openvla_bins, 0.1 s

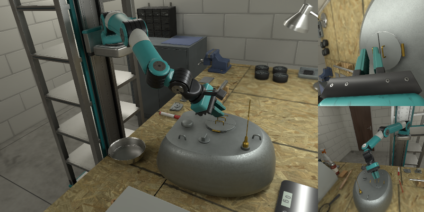R 210 18 882, 75 52 40, -34 83 -44, 13. Camera 1529, -8 -88 -47

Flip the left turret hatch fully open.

132 131 130 128 128 128 36
